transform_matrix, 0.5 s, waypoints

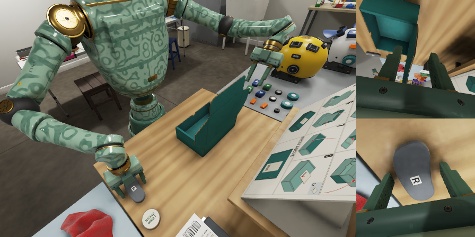R 444 -379 16, 13 -2 -99, 17 98 0, 75. L 567 213 213, -3 -60 -80, 100 -3 -1, 43. Base. Camera 769 -422 591, -53 49 -69, 72 69 -7
right matrix: -0.976 0.174 0.131 0.444 0.172 0.985 -0.025 -0.379 -0.133 -0.002 -0.991 0.016; gripper: 0.075
left matrix: 0.012 1.000 -0.026 0.567 0.799 -0.026 -0.601 0.213 -0.602 -0.013 -0.799 0.213; gripper: 0.043
base: 0.000 0.000 0.000

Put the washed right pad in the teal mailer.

right matrix: -0.976 0.173 0.129 0.445 0.171 0.985 -0.025 -0.379 -0.131 -0.002 -0.991 0.016; gripper: 0.046
left matrix: 0.012 1.000 -0.026 0.567 0.798 -0.026 -0.602 0.213 -0.602 -0.014 -0.798 0.213
